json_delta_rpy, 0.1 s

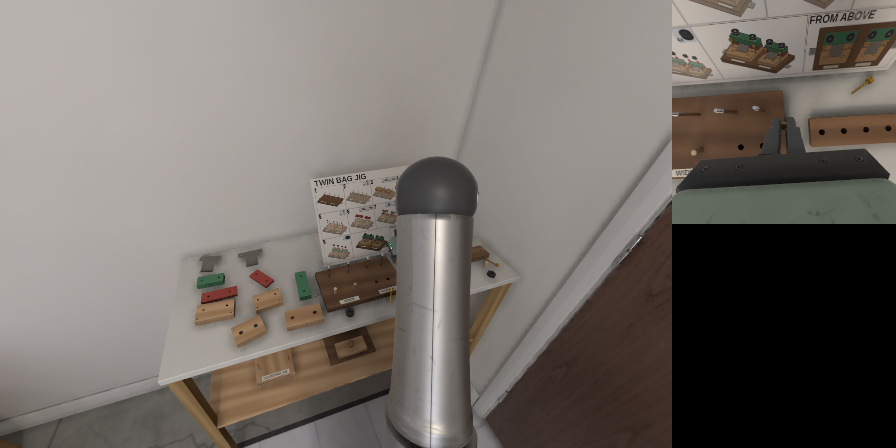R 567 -263 68, 41 0 -91, 1 -100 0, 9. Base. Camera 16 123 676, 77 -25 -59, -31 -95 0

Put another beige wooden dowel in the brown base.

{"arm": {"position": {"x": -10.1, "y": 20.7, "z": -0.3}, "rotation": {"roll": 0.2, "pitch": 0.2, "yaw": 3.6}, "grip": 0.00}}
